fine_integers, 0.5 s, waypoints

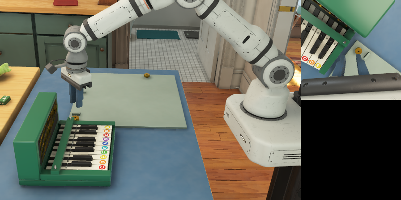R 719 -43 985, 4 -4 -100, 59 -81 6, 26. Camera 647 1046 1571, -15 -87 -47, -99 14 5
71907,-4268,98540,29402,9541,401,2592

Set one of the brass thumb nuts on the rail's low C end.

73795,-7417,95110,31064,5202,-26,2592
